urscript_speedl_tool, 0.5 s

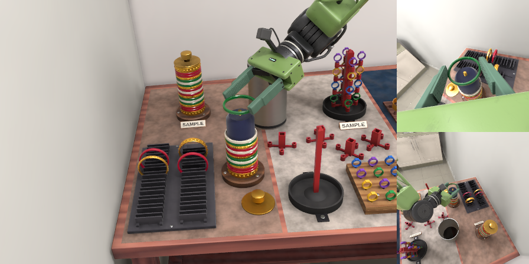R 40 469 778, -75 35 -57, -60 0 80, 68. Base. Camera 1515, -6 57 82, 100 10 0

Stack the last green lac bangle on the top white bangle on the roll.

speedl(in_tool([-0.061, -0.001, 0.026, 0.00, 0.00, 0.00]), a=5)
rq_move(97)
set_base([0.000, 0.000, 0.000])
